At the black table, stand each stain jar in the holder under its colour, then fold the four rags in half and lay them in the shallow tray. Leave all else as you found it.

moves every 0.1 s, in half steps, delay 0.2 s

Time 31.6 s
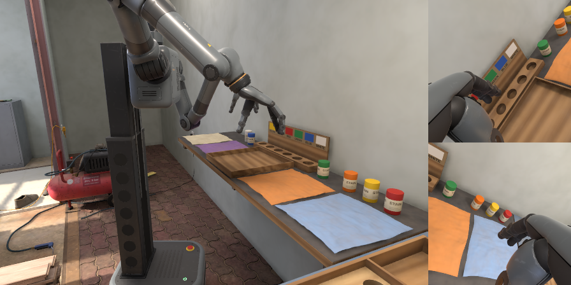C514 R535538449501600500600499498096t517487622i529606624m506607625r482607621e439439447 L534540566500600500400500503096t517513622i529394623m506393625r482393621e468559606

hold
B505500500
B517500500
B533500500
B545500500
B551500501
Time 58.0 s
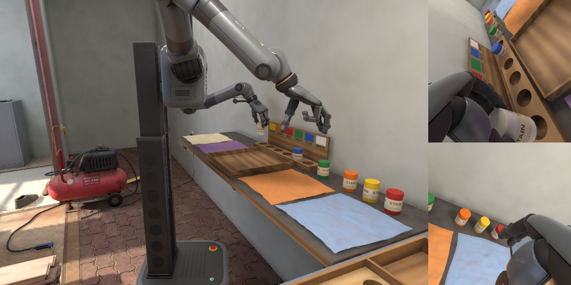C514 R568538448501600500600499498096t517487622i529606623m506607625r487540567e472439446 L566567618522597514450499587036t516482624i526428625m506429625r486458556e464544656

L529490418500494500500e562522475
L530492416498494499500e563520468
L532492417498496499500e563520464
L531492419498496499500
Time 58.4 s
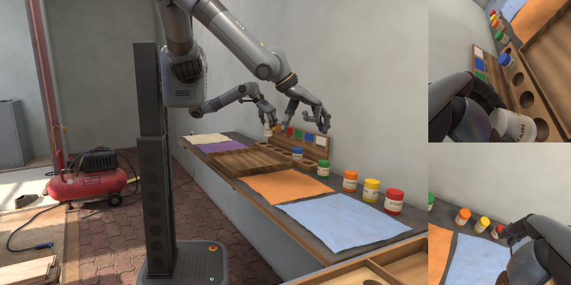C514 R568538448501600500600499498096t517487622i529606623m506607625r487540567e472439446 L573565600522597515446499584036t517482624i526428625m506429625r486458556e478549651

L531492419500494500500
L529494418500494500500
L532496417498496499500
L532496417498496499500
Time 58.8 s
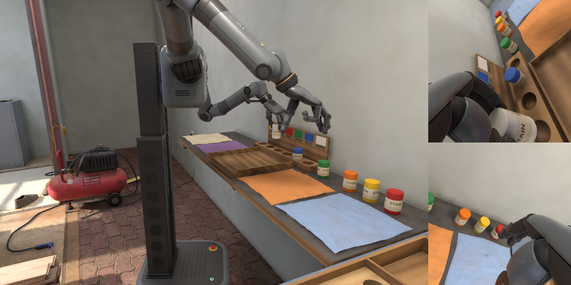C514 R568538448501600500600499498096t517487622i529606623m506607625r487540567e472439446 L580563582521597515443500582036t517482624i526428625m506429625r486458556e492553642

L531496419500496500500
L531498419500496500500
L534500421
L537500420
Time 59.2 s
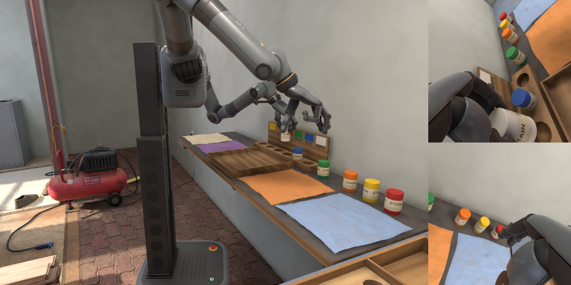C514 R568538448501600500600499498096t517487622i529606623m506607625r487540567e472439446 L587563564521597516440499580036t517482624i526428625m506429625r486458556e505554631

L537500420
L538502423e547478451
L539510425498500499500e555468471
L537520432e556462485
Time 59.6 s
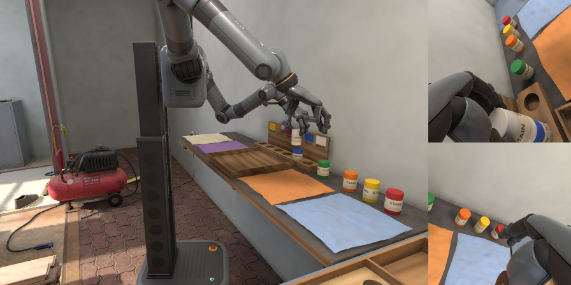C514 R568538448501600500600499498096t517487622i529606623m506607625r487540567e472439446 L595563546520596517439499579036t517482624i526428625m506429625r486458556e517551618

L528546456e528480490
L517568477e506494501
L505562491e504494514
L500538500e503496515
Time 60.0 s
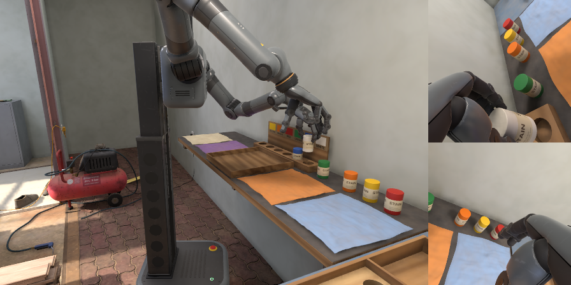C514 R568538448501600500600499498096t517487622i529606623m506607625r487540567e472439446 L602568532521596517439499579036t517482624i526428625m506429625r486458556e527545613

L498518504
hold
hold
hold
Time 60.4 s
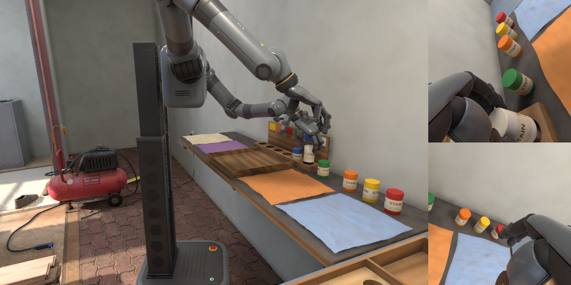C514 R568538448501600500600499499096t517487622i529606623m506607625r487540567e472439446 L603578531521596517439500579036t517482624i526428625m506429625r486458556e528544614

L501502503
L501504503499500502500
L500506504
L501506503499500502500
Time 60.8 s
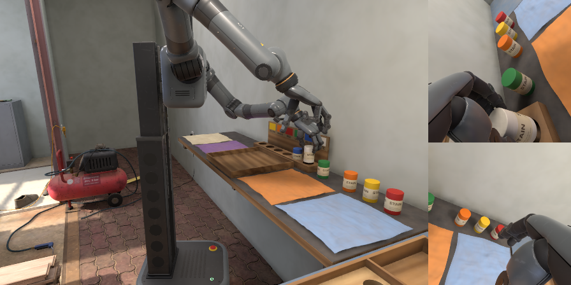C514 R568538448501600500600499498096t517487622i529606623m506607625r487540567e472439446 L603578531521596516439500579036t517482624i526428625m506429625r486458556e528544615

hold
hold
hold
L499500502
L499504502
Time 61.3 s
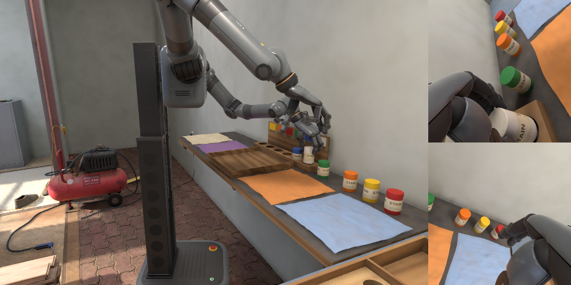C514 R568538448501600500600499498096t517487622i529606623m506607625r487540567e472439446 L603579532519597516439499579036t517482624i526428625m506429625r486458556e527544615

L499508502
L499510502
L499510502
L500510500
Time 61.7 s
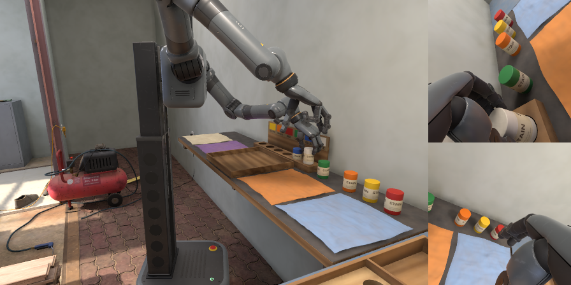C514 R568538448501600500600499498096t517487622i529606623m506607625r487540567e472439446 L603581532520597516439500579036t517482624i526428625m506429625r486458556e527544615

L498510499
L498510499
L500510500
L500510500
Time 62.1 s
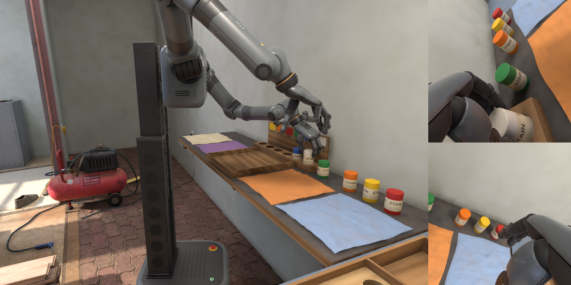C514 R568538448501600500600499498096t517487622i529606623m506607625r487540567e472439446 L603583532519597516439499579036t517482624i526428625m506429625r486458556e526545615

L499508502
hold
L500500500
L500500500
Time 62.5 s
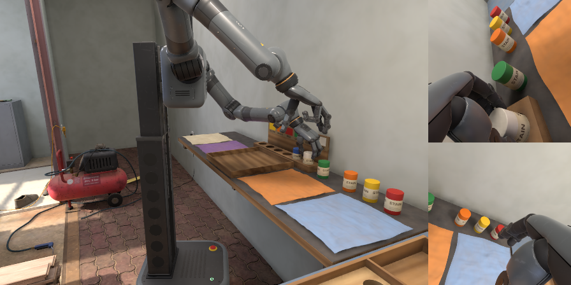C514 R568538448501600500600499498096t517487622i529606623m506607625r487540567e472439446 L603585532519597516439499579036t517482624i526428625m506429625r486458556e526545615

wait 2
Lt500490499i500506499m500505499
Lt500501500i500501500m500501500
Li500499500m500499500
Lt500501500i500498500m500498500
Lt500501500i500497500m500497500
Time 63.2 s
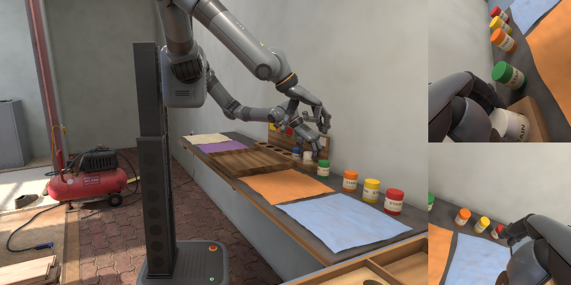C514 R568538448501600500600499498096t517487622i529606623m506607625r487540567e472439446 L603585532519597516439500579038t517483624i526428625m506429625r486458556e526545615

Lt500502500i500497500m500497500
Lt500507500i501491500m500491500r500501504
Lt500505500i501493500r500502506
Lt500503500r500503507
L500500500r500501506
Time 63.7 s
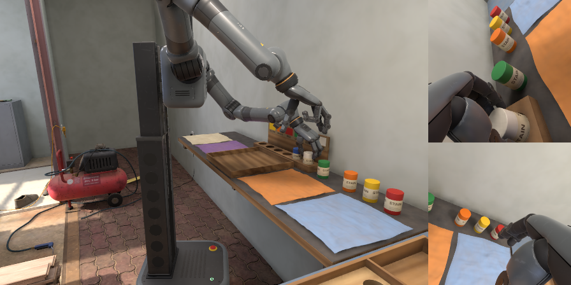C514 R568538448501600500600499498096t517487622i529606623m506607625r487540567e472439446 L603585532519597516439499579046t517486624i526423625m506424625r487458557e526545615

Lr500500504
Lr500499503
L500500500
Lr500500501
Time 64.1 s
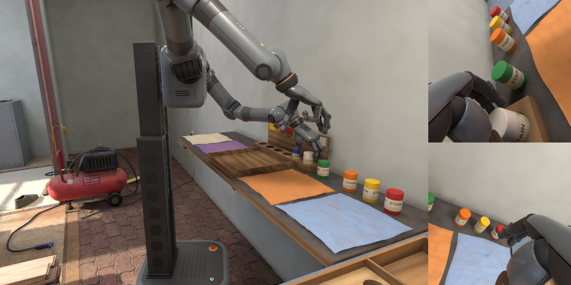C514 R568538448501600500600499498096t517487622i529606623m506607625r487540567e472439446 L603585532519597516439499579054t517489624i527418625m506418625r487460565e526545615

Lt500499500
L500498500e515486510
L501498498e538462530
L501498498e555442541
L500498500e557432538
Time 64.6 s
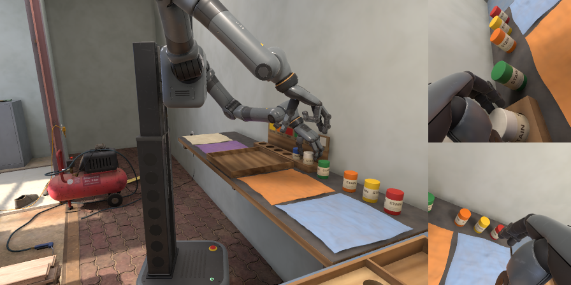C514 R568538448501600500600499498096t517487622i529606623m506607625r487540567e472439446 L603585532519597516439499579054t517489624i527418625m506418625r487460567e527544616

Le554426530
L499498497e550424521
L499498497e548420513
L499498497499502502500e543418505
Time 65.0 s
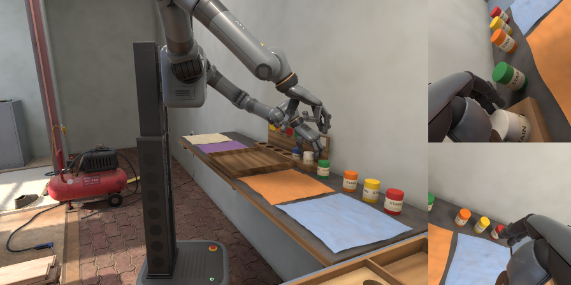C514 R568538448501600500600499498096t517487622i529606623m506607625r487540567e472439446 L603585532520597516438499579054t517489624i527418625m506418625r487460567e539530623

L499498497e538418498
Le534420489
L498498499e529422480
Le524418477
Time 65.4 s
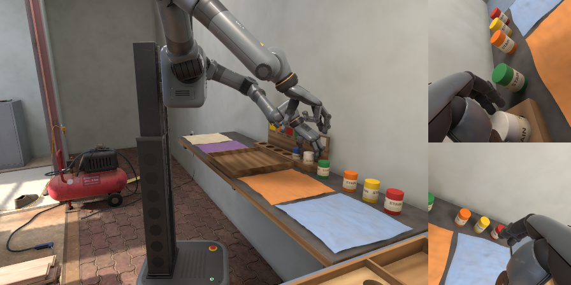C514 R568538448501600500600499498096t517487622i529606623m506607625r487540567e472439446 L603586532519597516439499579054t517488624i527418625m506418625r487460567e548513624

L497498496e520422468
L499486497e513436475
L498466499e506450494
L483452507e500450513
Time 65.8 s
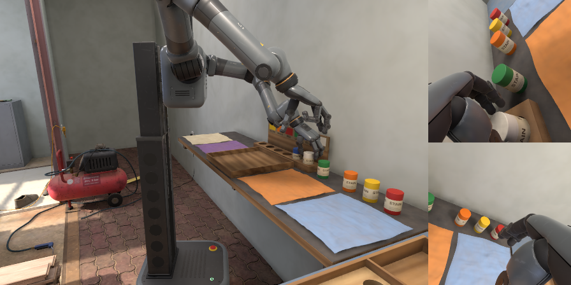C514 R568538448501600500600499498096t517487622i529606623m506607625r487540567e472439446 L603586532519597516439499579054t517488624i527418625m506418625r487460567e554496619

L462442520
L444452540
L436470558
L439484574
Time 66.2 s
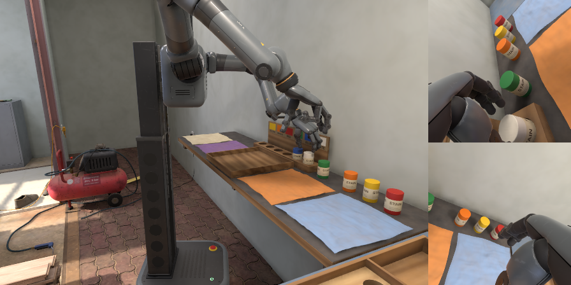C514 R568538448501600500600499498096t517487622i529606623m506607625r487540567e472439446 L599576534519597516438499579054t517488624i527418625m506418625r487460567e554484622

L448494586e467482582
L455500591499502502500
L458500593
L460500594
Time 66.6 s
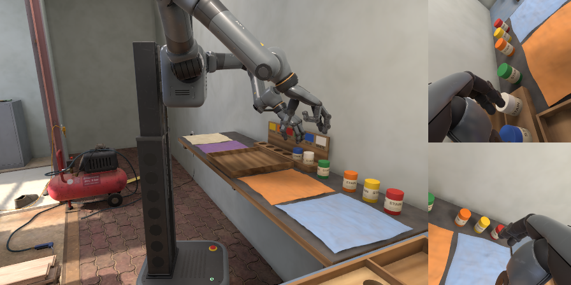C514 R568538448501600500600499499096t517487622i529606623m506607625r487540567e472439446 L586571549519597516438500579054t517488624i527418625m506418625r487460567e548480639

L460502594501502503500e437482577
L461502593
L461500593
L461500593499500502500
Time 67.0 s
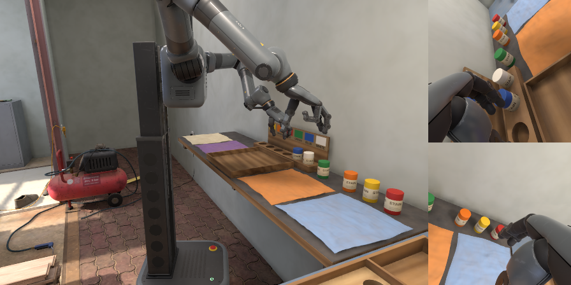C514 R568538448501600500600499499096t517487622i529606623m506607625r487540567e472439446 L577571569519597514439500580054t517488624i527418625m506418625r487460567e536478657

L460502594
L460502594501500503500
L460502594501500503500
L461500593
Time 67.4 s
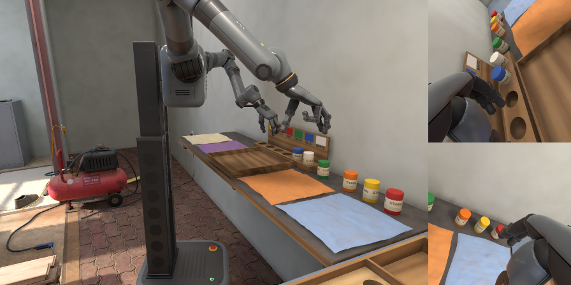C514 R568538448501600500600499499096t517487622i529606623m506607625r487540567e472439446 L568571589518597513440500580054t517488624i527418625m506418625r487460567e516475672

L459500592499498502500
L459502592498494504500
L457502591498492504500e394484501
L456502590498490504500
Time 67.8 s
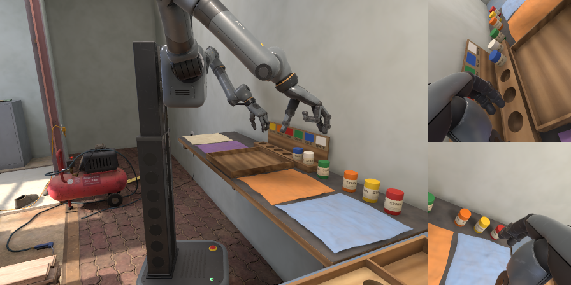C514 R568538448501600500600499499096t517487622i529606623m506607625r487540567e472439446 L559571609517598513439500579054t517488624i527418625m506418625r487460567e493470679

L456500588498490504500
L456500590498490504500
L454500589498490504500
L454502589500490504500
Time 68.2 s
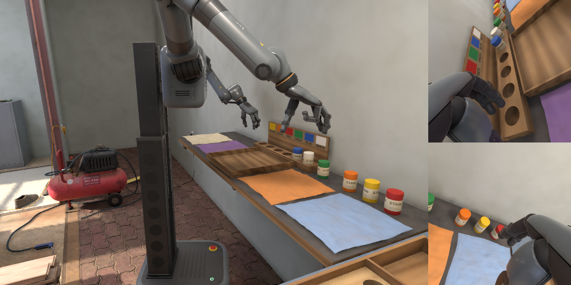C514 R568538448501600500600499498096t517487622i529606623m506607625r487540567e472439446 L550571629514598511434501575054t517488624i527418625m506418625r487460567e471466677

L452502588500490504500
L452500588498488504500
L448498586496484503500
L445498584496480503500
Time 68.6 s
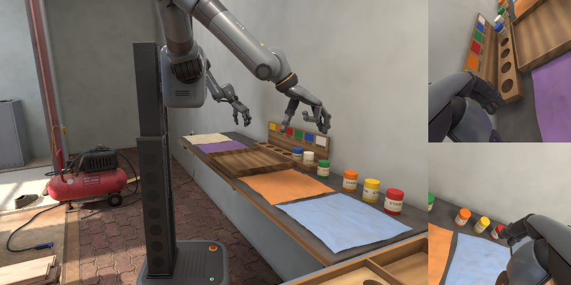C514 R568538448501600500600499498096t517487622i529606623m506607625r487540567e472439446 L539571648510599511428500570054t517488624i527418625m506418625r487460567e463455671

L443498583498480504500
L442498580498480504500
L442496580496480503500
L447496567496482503500
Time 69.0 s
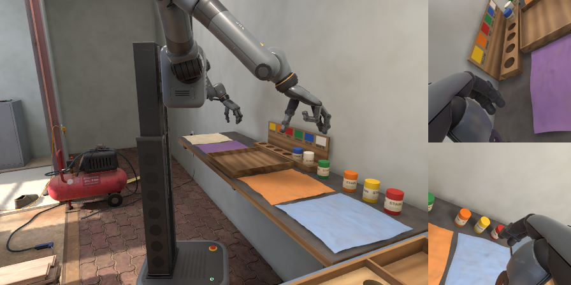C514 R568538448501600500600499498096t517487622i529606623m506607625r487540567e472439446 L527570667507599509419500559054t517488624i527418625m506418625r487460567e458450666

L463498546498486504500
L480500523
hold
L500500500500500500500
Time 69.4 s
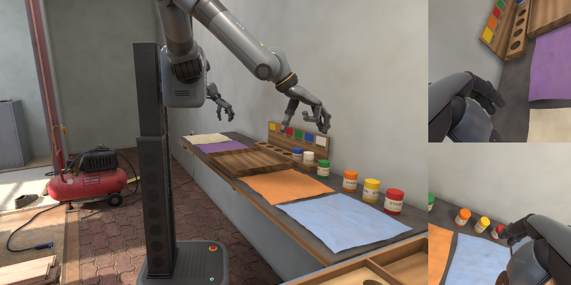C514 R568538449501600500600499499096t517487622i529606623m506607625r487540567e472439446 L516570681504600508412500548054t517488624i527418625m506418625r487460567e457447664

hold
hold
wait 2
Re495508493
R502500505500496500500t500505502i499495501m500494500
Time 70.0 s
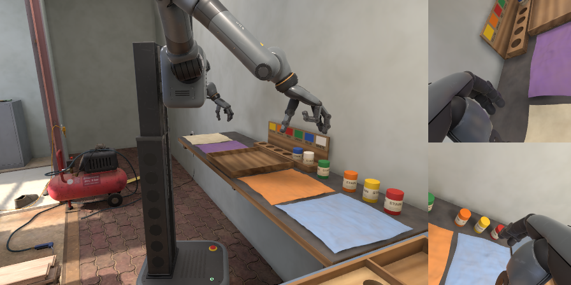C514 R568538448501600500600499498096t517487622i529606623m506607625r487540567e472439446 L516570682504600508412500547054t517488624i527418625m506418625r487460567e457447664

R507502513498490499500t500511502i499489501m500489500
R515508522496482498500t500511502i499489501m500488500
R522512535495472497500t500510500i499488500m500488500
R527516542493468496500t500508500i500498500m500494500
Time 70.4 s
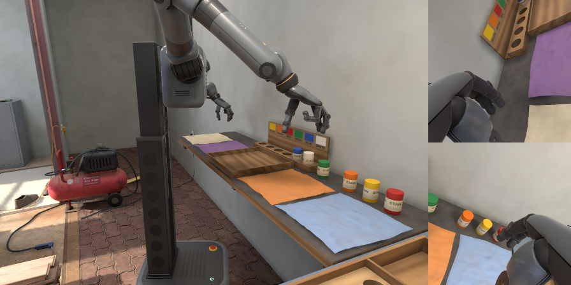C514 R569539450501600499600499504088t517494624i528598625m506599625r487540567e471441444 L516570682504600508412500547054t517488624i527418625m506418625r487460567e457447664

R528518545493468496500t500504500i500498500m500498500r500500499
R530522546493468496500t500501500i500498500m500498500
R530524549494466494500t500504500i500496500m500496500
R529526548496466495500i500496500e523578458
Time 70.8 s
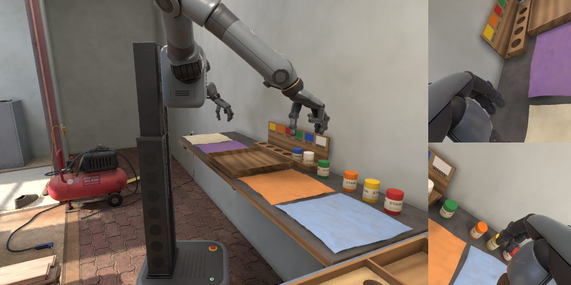C514 R575542459505600494596497527072t517503624i528592625m506592625r487540567e476447439 L516570682504600508412500547054t517488624i527418625m506418625r487460567e457447664

R526524544496470495500t500506500e507622445 Le493504501
R526522535495476497500t500501500r500500501e503652449
R531524535493474496500t500504500i500498500m500497500r500501500e513646468
R533530548494468494500t500499500i500499500m500499500r500500501e535620490
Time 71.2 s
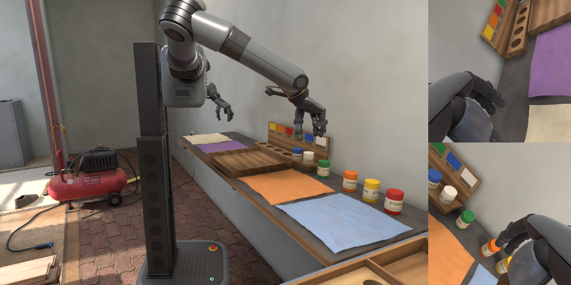C514 R581548469509599492587496549064t517507624i527588625m506588625r487540566e481465430 L516570682504600508412500547054t517488624i527418625m506418625r487460567e457447664

R536536556493466496500
R536536556493466496500m500501500
R536536556494468494500
R535538553494468494500
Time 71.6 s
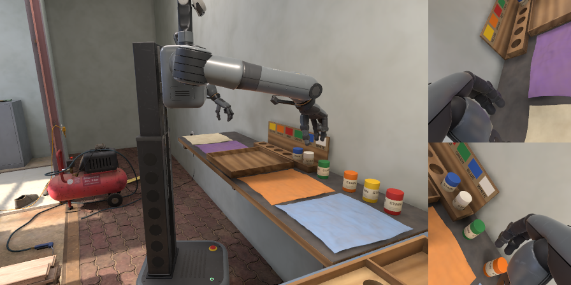C514 R588555479514598490573497568063t517507624i527587625m506586625r487540567e487493426 L516570682504600508412500547054t517488624i527418625m506418625r487460567e456448664

R535538553494466494500
R535540553493466496500
R536540554495468497500
R537542557496468495500
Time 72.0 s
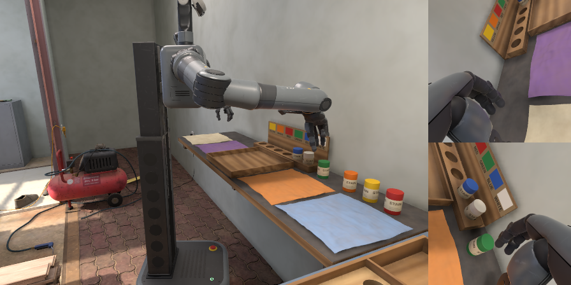C514 R597563491520597489554498584063t517507624i527587625m506587625r487540567e499508431 L516570682504600508412500547054t517488624i527418625m506418625r487460567e456448664

R539546558497468496500
R539548553498470499500
R530538541500478500500
R520524527501486498500
